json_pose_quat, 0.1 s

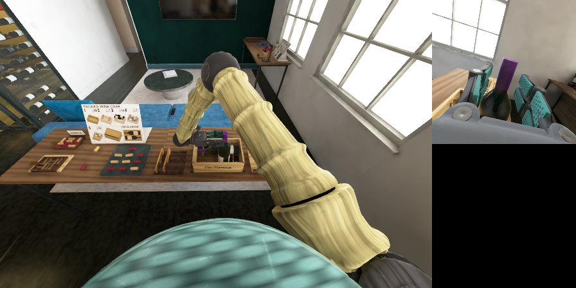R 697 -143 261, -16 -99 0, -99 16 0, 56. Base. Head -10 47. Camera 129 -14 843, 67 -12 -73, -18 -98 0
{"arm": {"position": [0.697, -0.143, 0.261], "rotation": [0.538, 0.459, -0.538, 0.458], "gripper": 0.056}, "base": [0.000, 0.000, 0.000], "head": [-0.176, 0.821]}

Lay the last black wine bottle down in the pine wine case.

{"arm": {"position": [0.697, -0.144, 0.261], "rotation": [0.539, 0.458, -0.539, 0.457], "gripper": 0.046}, "head": [-0.178, 0.822]}
